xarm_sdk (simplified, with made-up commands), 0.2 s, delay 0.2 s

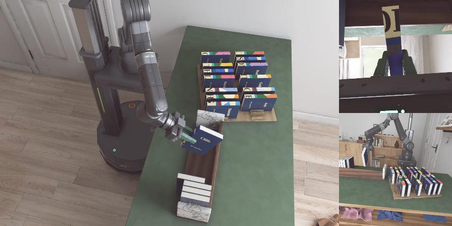R 468 -467 220, 81 3 -59, -7 100 -4, 24. Base. Camera 531 -1148 1281, -14 59 -80, 97 23 0
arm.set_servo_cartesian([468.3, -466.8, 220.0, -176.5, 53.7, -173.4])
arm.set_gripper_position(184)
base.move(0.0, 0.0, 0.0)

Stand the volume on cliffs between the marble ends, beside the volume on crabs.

arm.set_servo_cartesian([419.8, -539.1, 176.9, -176.4, 67.1, -175.0])
arm.set_gripper_position(0)
base.move(0.1, -0.1, 0.0)
